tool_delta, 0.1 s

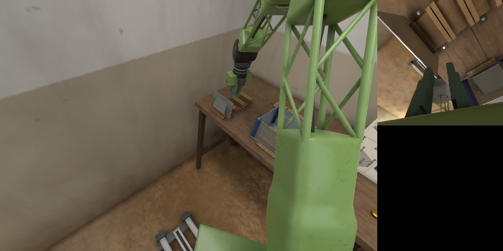R 237 559 734, 0 100 0, 97 0 24, 24. Camera 706, 0 73 69, 100 0 0

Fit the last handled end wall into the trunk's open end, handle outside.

R527471503500500471500
